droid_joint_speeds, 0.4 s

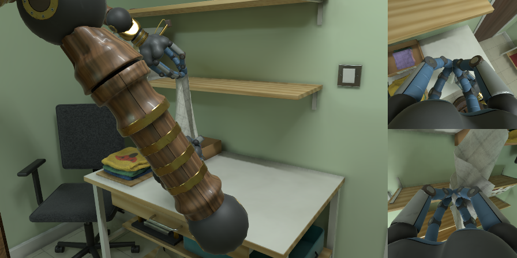R joints 62 33 -118 103 118 39 -132, 717 10 213, 94 33 -4, -21 68 70, 4, tips 0 -12 175, 9 1 175, 1 11 175, -11 -3 175. L joints 49 109 -102 126 50 -42 -145, 723 64 479, 64 -38 -67, 14 -80 58, 3, tips 0 13 176, 11 1 175, 2 -10 175, -10 3 174. Torso joints 453. Base. Camera -221 -721 617, 76 59 -28, 61 -79 -4

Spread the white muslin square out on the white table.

[0.11, 0.30, -0.03, 0.05, 0.05, -0.47, 0.20, 1.00, 0.000, 0.000, 0.000, 0.000, 0.000, 0.000, 0.000, 0.000, 0.000, 0.000, 0.000, 0.000, -0.01, -0.02, 0.00, 0.02, -0.04, -0.03, 0.02, 1.00, 0.000, 0.000, 0.000, 0.000, 0.000, 0.000, 0.000, 0.000, 0.000, 0.000, 0.000, 0.000, -0.002, 0.000, 0.000, 0.000]
